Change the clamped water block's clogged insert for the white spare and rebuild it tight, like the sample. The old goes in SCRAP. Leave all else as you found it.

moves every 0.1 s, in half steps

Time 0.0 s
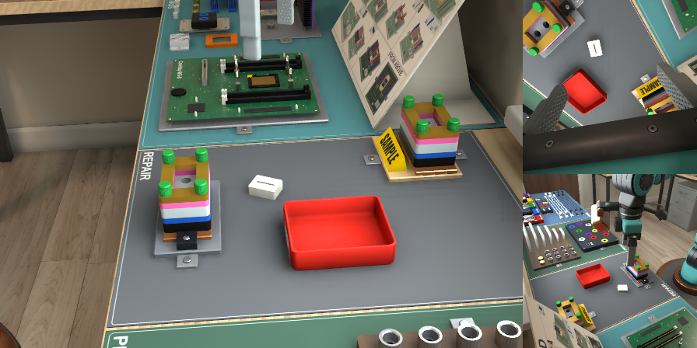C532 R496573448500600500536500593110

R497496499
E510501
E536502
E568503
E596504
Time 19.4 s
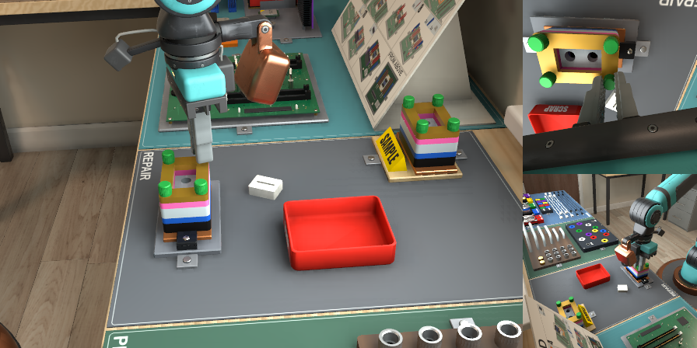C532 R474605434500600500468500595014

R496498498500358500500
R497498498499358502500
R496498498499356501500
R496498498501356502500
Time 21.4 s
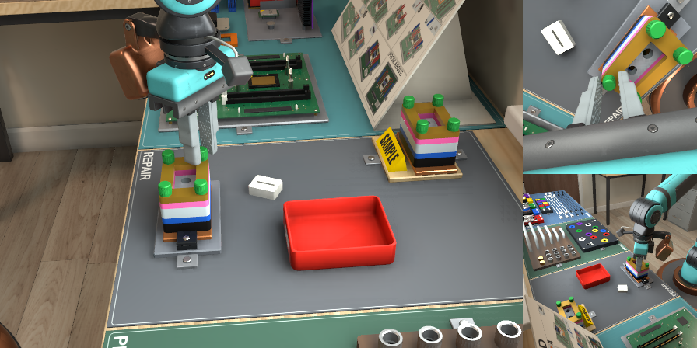C532 R474605434500600500441500419022

R499498498500642500500
R499498499500642500500
R498496499500642500500
R498496499501642498500
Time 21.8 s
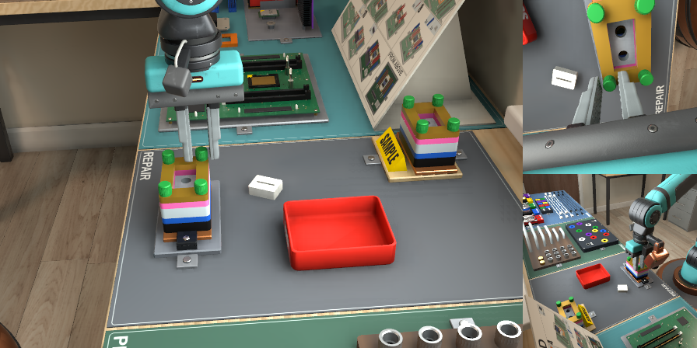C532 R474606434499600500400499497022

R498496500500642498500
R498498500500642498500
R498498499500642500500
R497498499500644500500
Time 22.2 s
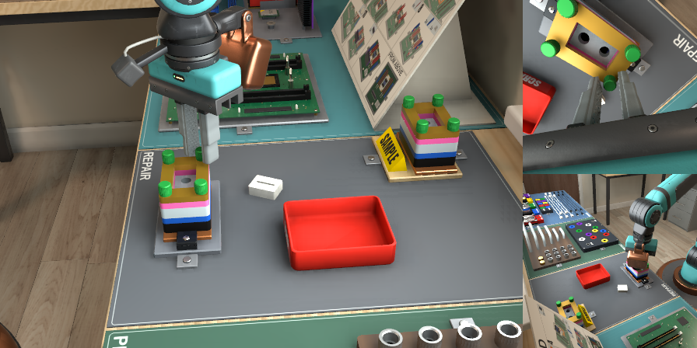C532 R474606434500600500430500571022

R497498500500644500500
R497496500500642500500
R498496499500642500500
R499496498501642498500
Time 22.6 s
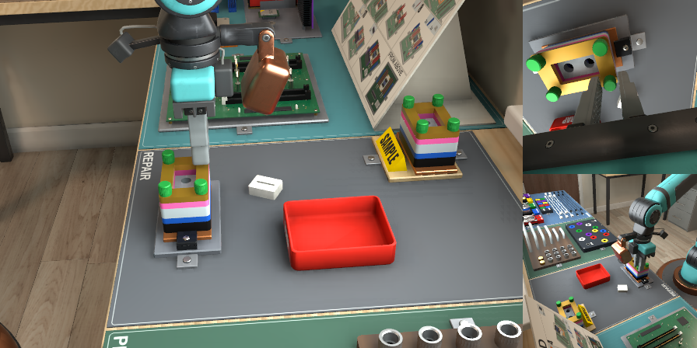C532 R474605434499600500505500600022

R498498498498642498500
R498498498498642500500
R498498501500642500500
R497498499500644500500
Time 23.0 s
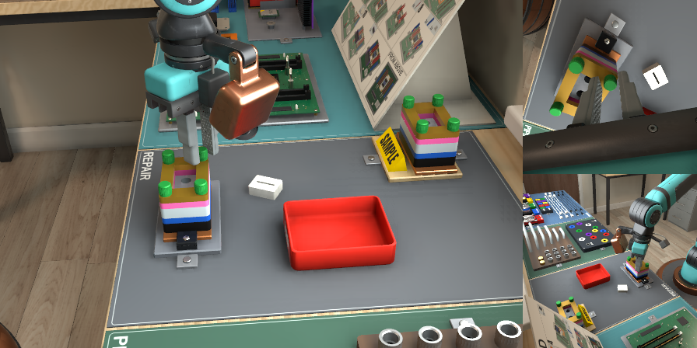C532 R474606434500600500576500565022

R497498500500644500500
R498498499500642500500
R498498499500642500500
R498496500500642500500
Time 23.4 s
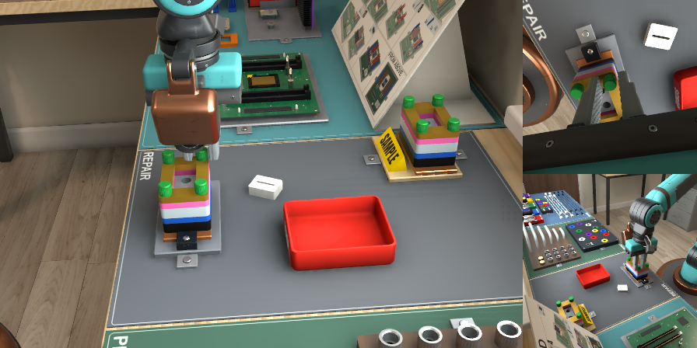C532 R474606434500600500599500488022

R498496500500642500500
R498496498500636500500
R497498499500598500500
hold
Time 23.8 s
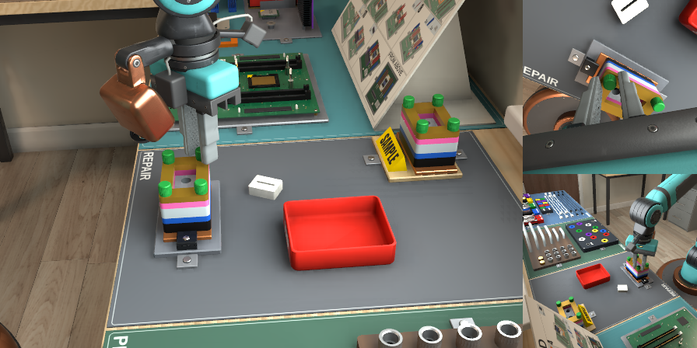C532 R474605434500600500571500430022

hold
hold
hold
hold
R498496499500454500478
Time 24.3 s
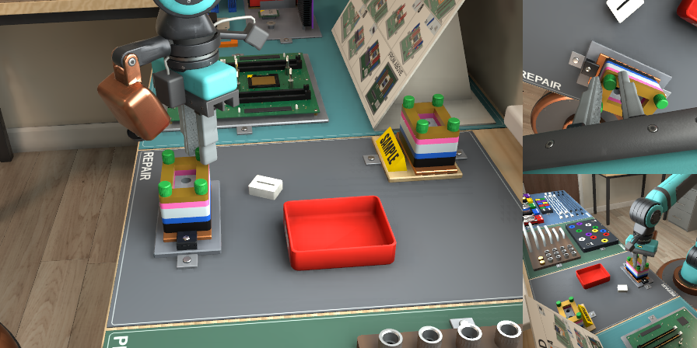C532 R474606434500600500565500424022

R498496499500410500500
R499496499500374500500
R497496500500362500500
R497496499500358500500
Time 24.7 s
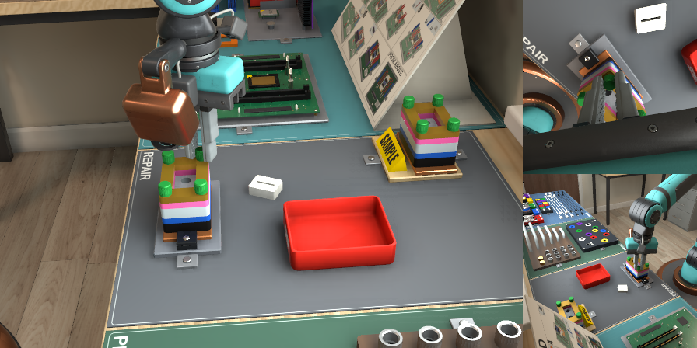C532 R474605434500600500597500474014

R498496499500358500500
R498496500500358500500
R496496499500358500500
R496496499500356500500
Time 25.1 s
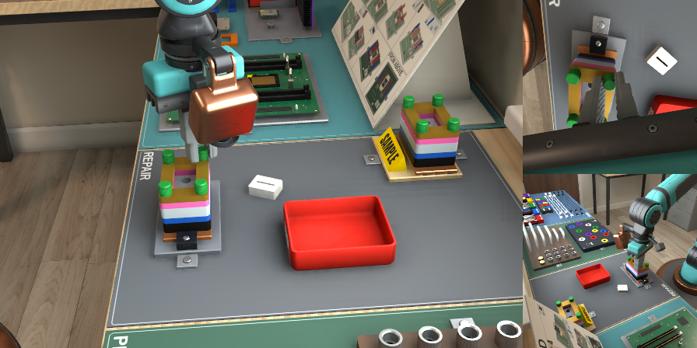C532 R474605434500600500585500553014

R496496500500356500500
R496496499500356500500
R497496499500358500500
R496496500500358500500
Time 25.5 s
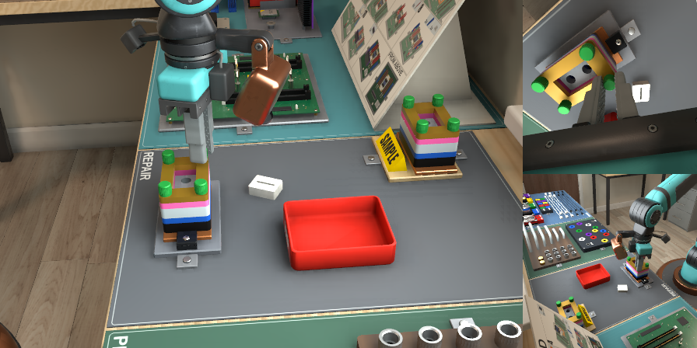C532 R474605434500600500519500598014

R496496499500358500500
R496496498500358500500
R496496499500358500500
R496496498499358502500
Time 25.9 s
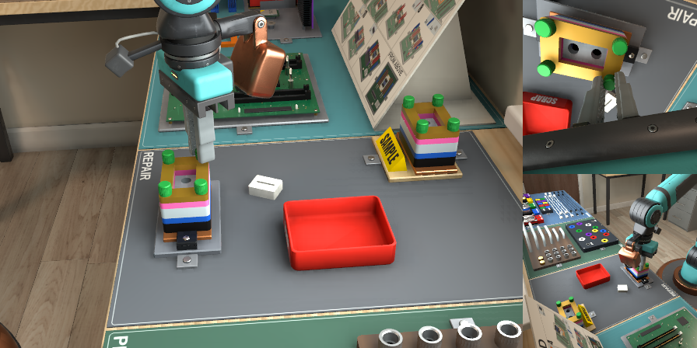C532 R474605434501600500441500581014

R497496498499358502500
R496496498500356500500
R496496498501356502500
R497496497501358502500
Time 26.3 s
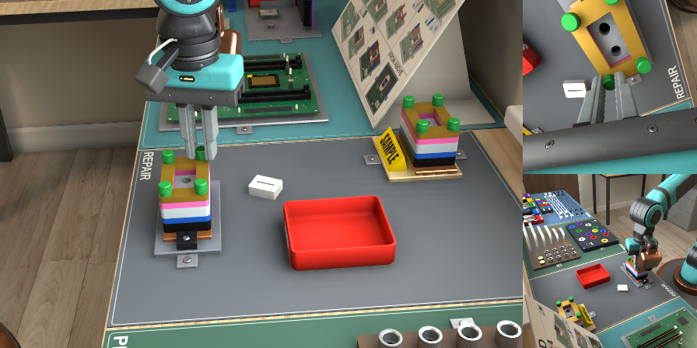C532 R474605434500600500401500511014

R496496496500358500500
R496496498500358500500
R497496497500358500500
R497496496498358499500
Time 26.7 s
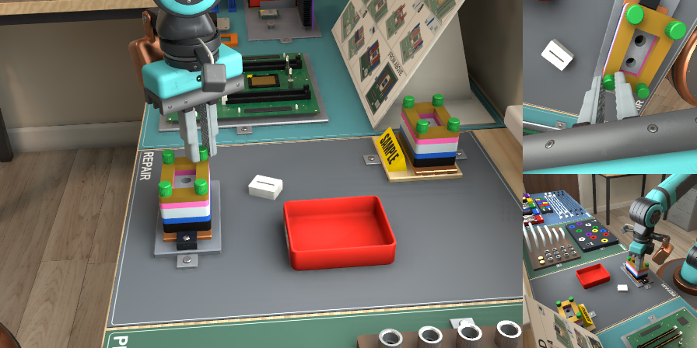C532 R474605434500600501424500435014

R497496497498364499500
R498496497498402501500
R499496498498446501500
hold
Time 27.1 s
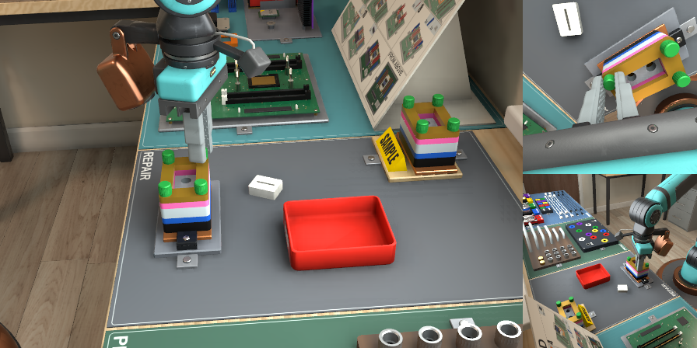C532 R474605434500600500475500403014

R498496499
hold
hold
R498496499500546498510
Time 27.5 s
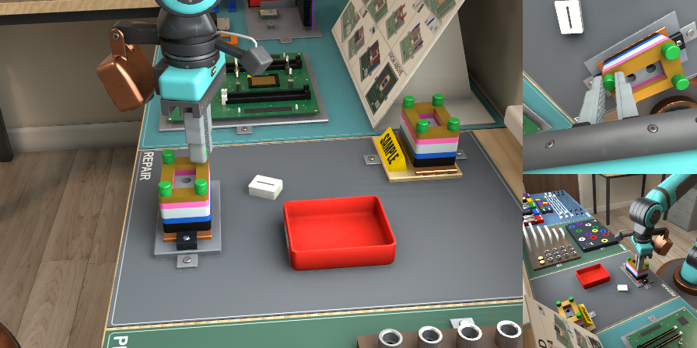C532 R474605434500600500477500403014

R498496499500592500508
R498496499500628500500
R499498498500638500500
R499498498500642500500
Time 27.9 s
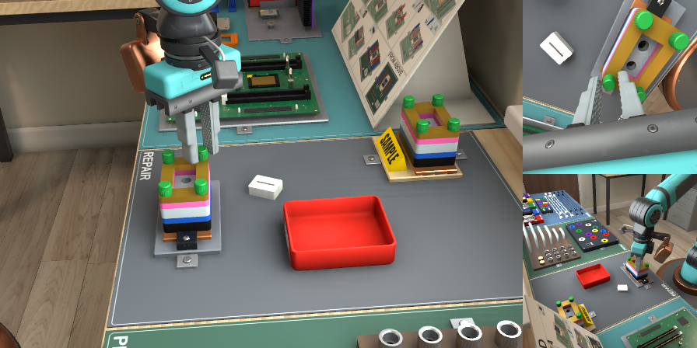C532 R474605434499600500420500440022

R499498499500642500500
R498498499500642500500
R498496499501642498500
R498496500500642498500
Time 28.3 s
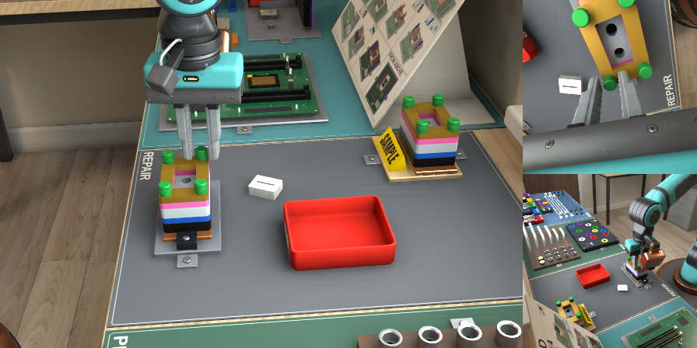C532 R474605434500600500402500518022

R496496500500644498500
R498498499500644500500
R497498499500642500500
R499498498500642500500
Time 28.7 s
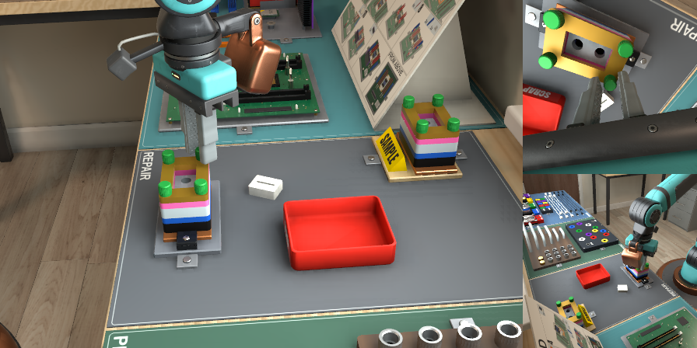C532 R474605434500600500446500584022

R497498500500642500500
R498498499500642500500
R498498499500642500500
R498496498500642500500
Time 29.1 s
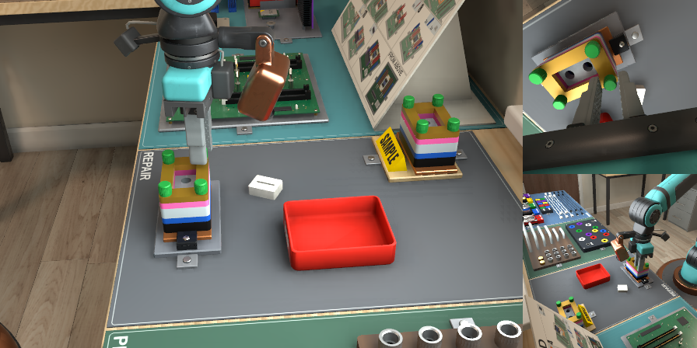C532 R474605434500600500515500599022

R498496498498644500500
R497496499498644501500
R497498499500642500500
R497498500500642500500
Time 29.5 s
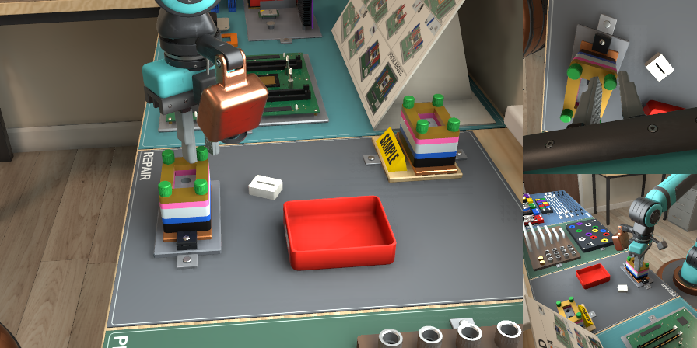C532 R474605434500600500588500548022

R498498499500642500500
R498498499500642500500
R498498500498642500500
R498496500500642500500
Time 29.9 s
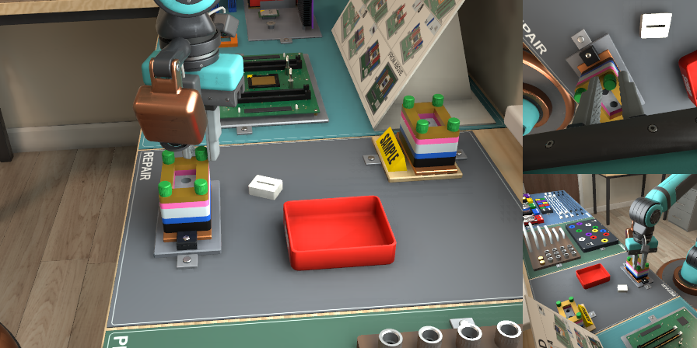C532 R474605434500600500595500468022

R498496498500636500500
R497498499500598500500
hold
hold
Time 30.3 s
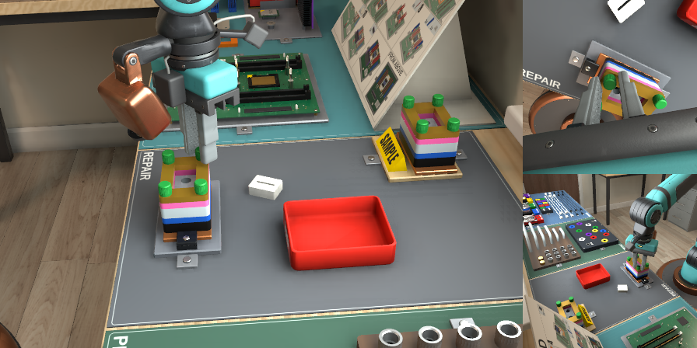C532 R474605434500600500566500425022

hold
R498496499
hold
R498496499500476500478
R498498499500432500500
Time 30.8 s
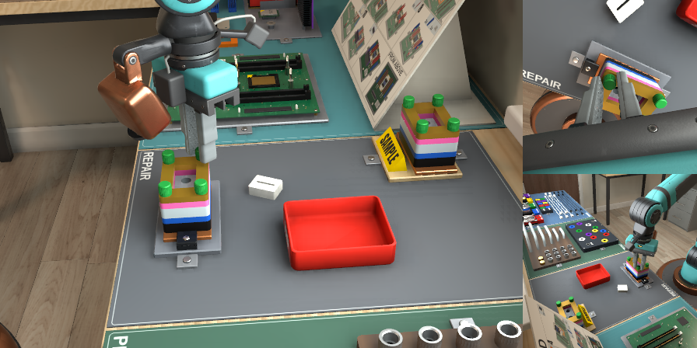C532 R474605434500600500566500425018

R499498499500392500500
R497496500500368500500
R497496499500360500500
R497496499500358500500
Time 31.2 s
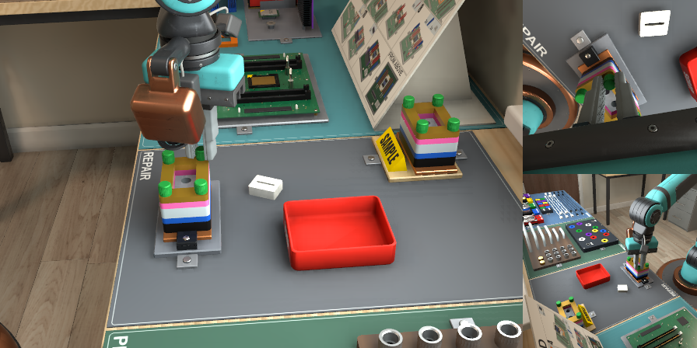C532 R474605434500600500599500484014

R498496498500358500500
R498496500500358500500
R496496499500358500500
R496496498502358501500
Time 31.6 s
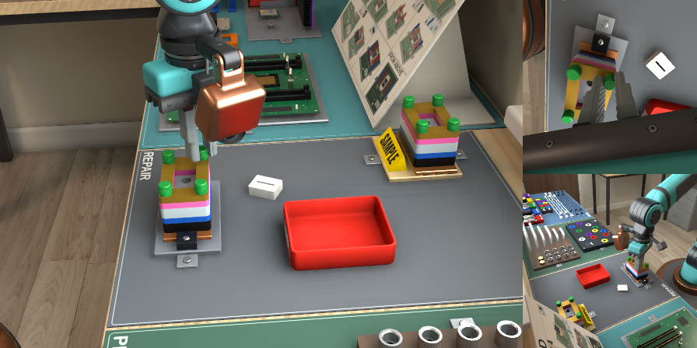C532 R474605434500600499579500561014

R496496499502358501500
R496496498500358500500
R497496499500358500500
R496496499500356500500
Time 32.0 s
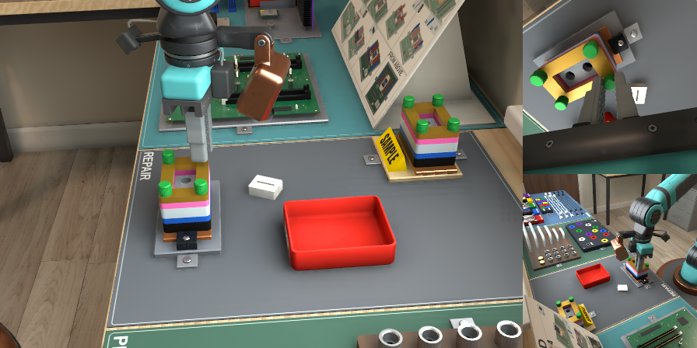C532 R474605434500600500519500598014

R496496498502356500500
R496496500502356500500
R496494499500358500500
R497494498500358500500
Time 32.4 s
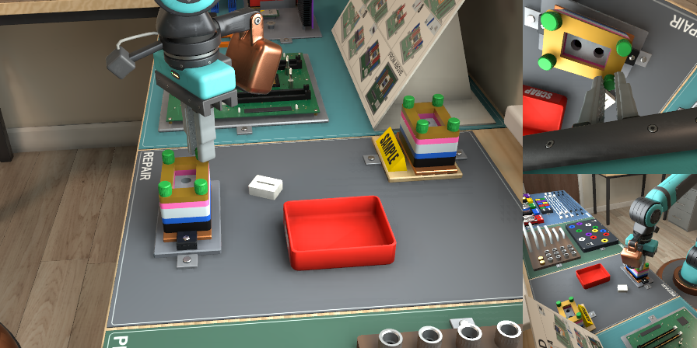C532 R474605434500600500433500574014

R497494497500358500500
R496494498500358500500
R497494497500358500500
R498494498498358500500
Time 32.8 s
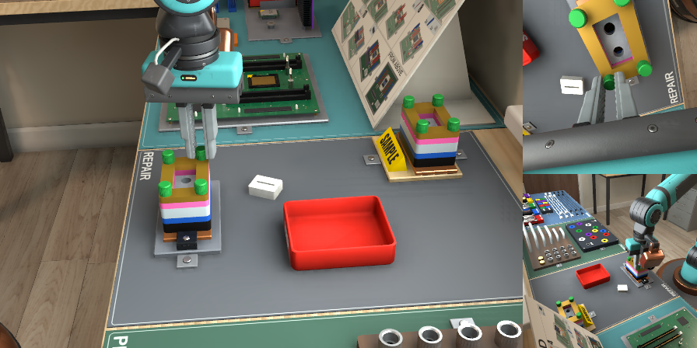C532 R474605434500600500401500512014

R496494498498358500500
R496494497498358502500
R496494498499356502500
R498496499499356502500
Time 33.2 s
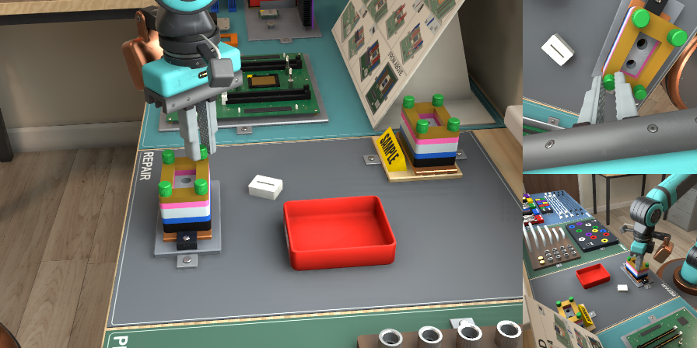C532 R474605434500600500431500428014

R499498499500382500500
R497498499500426500500
hold
R498496499
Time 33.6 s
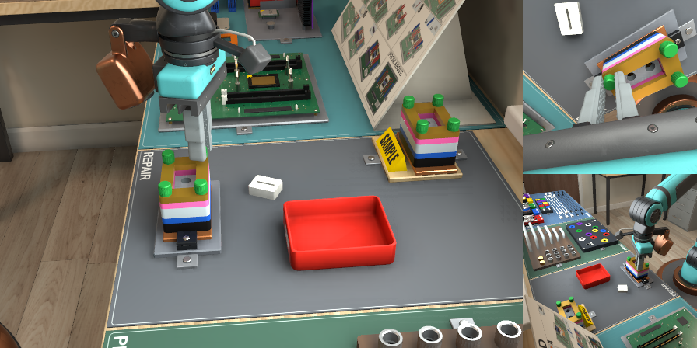C532 R474605434500600500476500403014

hold
hold
R498486499500530500500
R501476496500562500500
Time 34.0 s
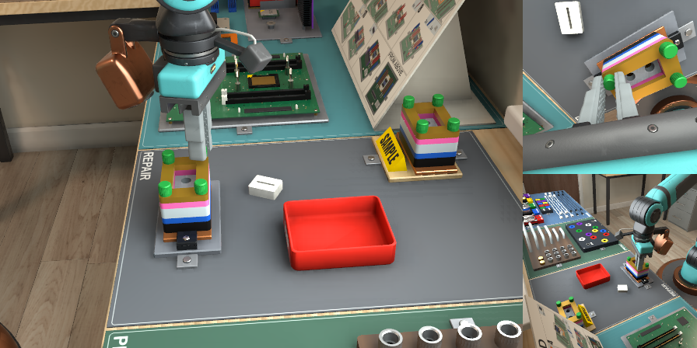C532 R474604434500600500474500403014

R517472479500596500500
R536478460500618500500
R548488450500630500500
R549494447500636500500
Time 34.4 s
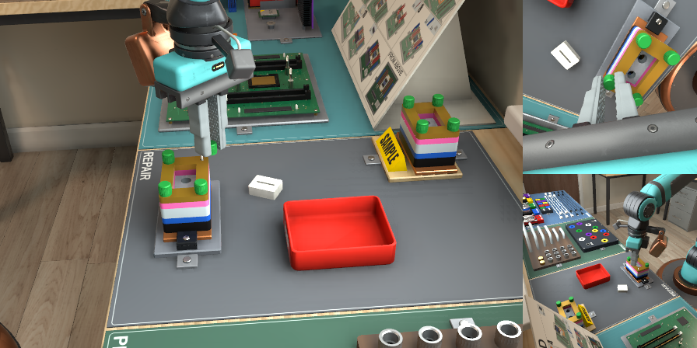C532 R478601429499600500423499436014

R548496449498638499500
R545498449499638497500
R544504451499638498500
R543516454500638498500
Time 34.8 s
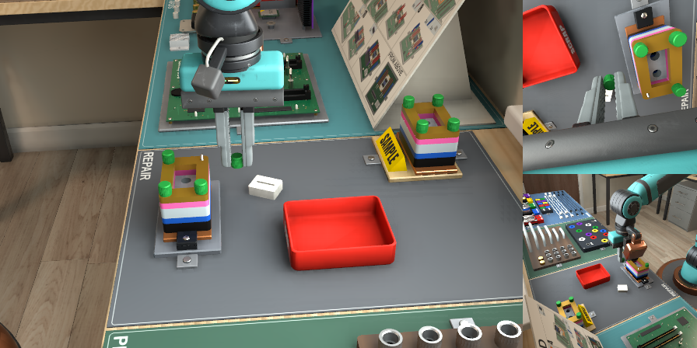C532 R486601421500600500401500510014

R532532464500638500500
R520546477500638500500
R509558488500638500500
R503562495499632498500
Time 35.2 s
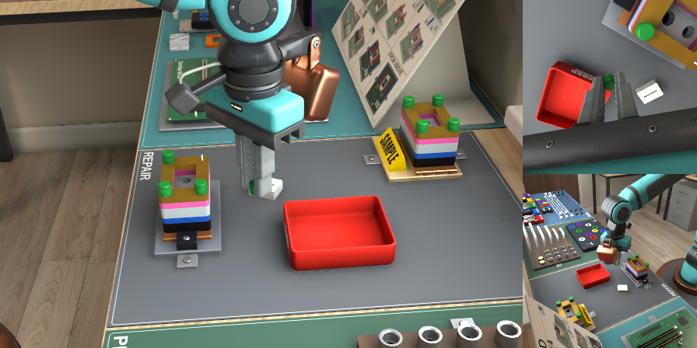C532 R491608416499600500438499578014

R500564497498612499500
R498562499498584499500
R496554499500550500500
R496542499
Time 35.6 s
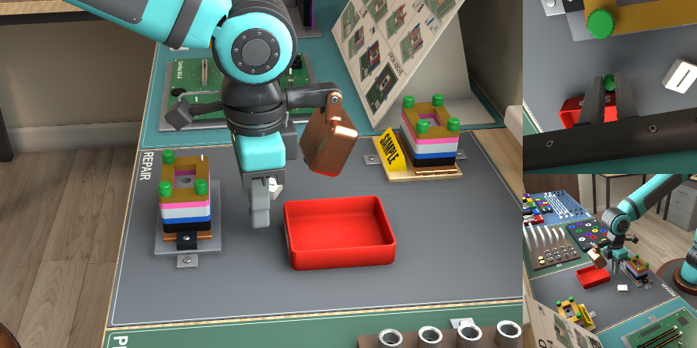C532 R491618416500600500485500599014

R498524500
hold
hold
hold
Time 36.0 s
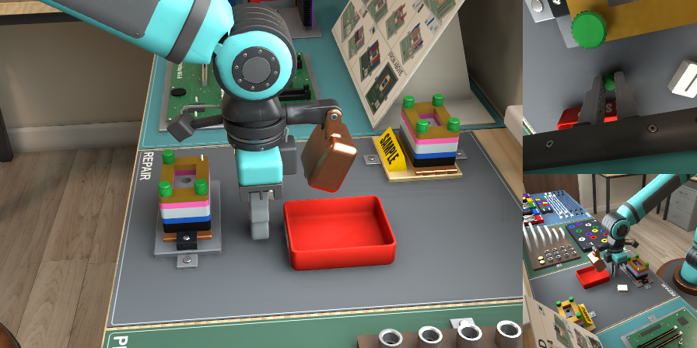C532 R491622416500600500491500600014

hold
R498498498500500498513
hold
hold
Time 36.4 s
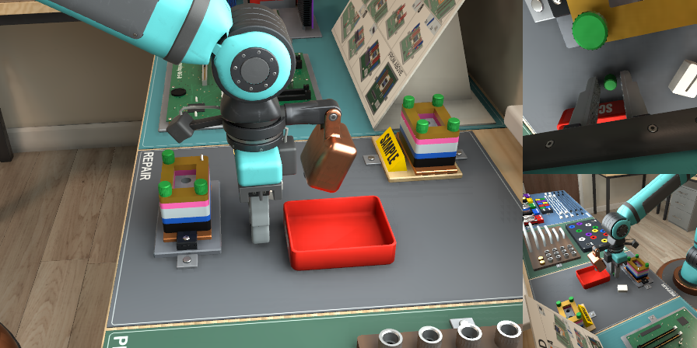C532 R491622416500600500491500600027

R498496500500500500500
hold
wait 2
R498472498500506500500
R498444498500520500500
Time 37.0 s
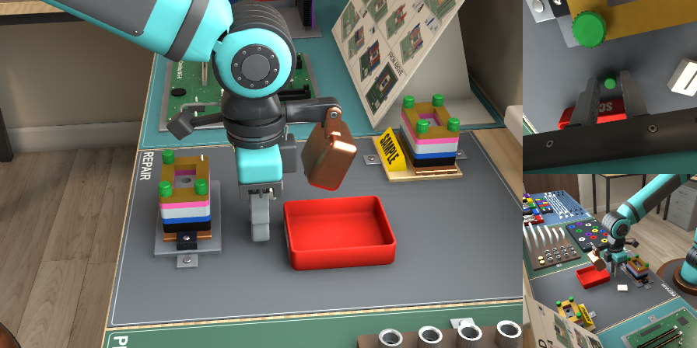C532 R491620416500600500492500600027

R498422500500556500500
R496416500500592500500
R492418500500620500500
R486424498500632500500
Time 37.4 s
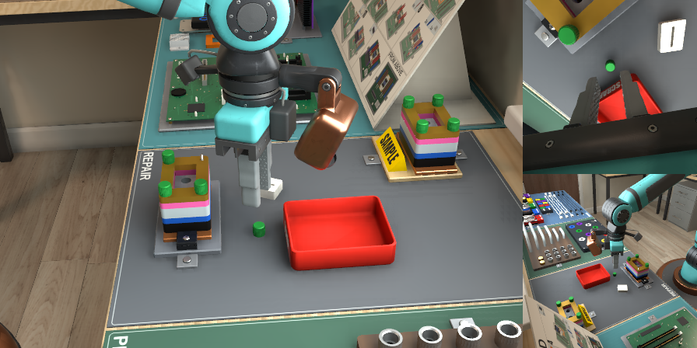C532 R491607416500600500543500590027

R465438498500636500500
R445456498500638500500
R429474497500638500500
R422486497500636500500
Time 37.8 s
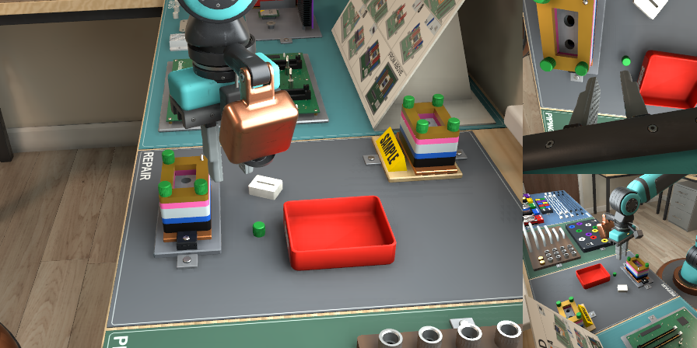C532 R482600416500600500594499533027

R419494498499636502500
R418498499500636502500
R420504498500634502500
R425510497500628500500
